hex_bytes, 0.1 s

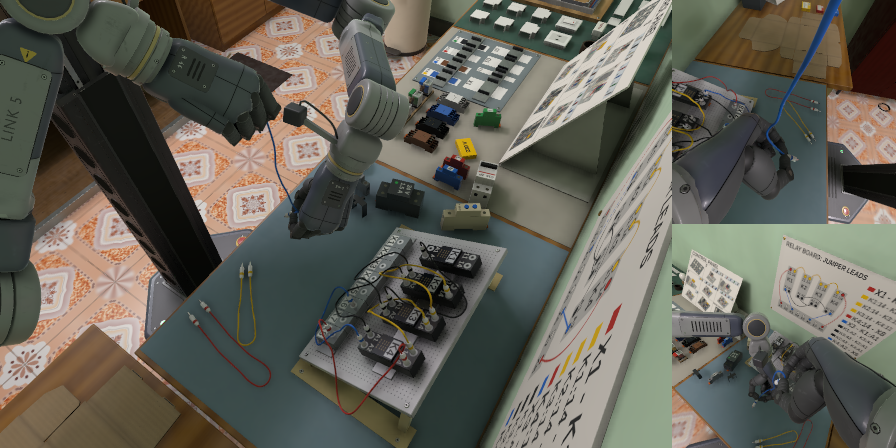R -119 368 433, 13 93 34, 94 0 -35, 0, tips 18 38 106, 19 50 108, 7 45 63, -10 43 56, -22 42 51. L -98 596 458, -51 78 37, 14 -35 93, 0, tips 18 -37 106, 19 -51 108, 7 -43 72, -10 -41 64, -21 -39 58. Base. Camera 734, -4 80 59, 100 5 0

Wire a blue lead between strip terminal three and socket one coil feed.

800800800800800800FFA800800800800800800800800800800800800800800800800800800800800800FFF8017F47FD8008008008007FF7F18008017F0800800800800800800
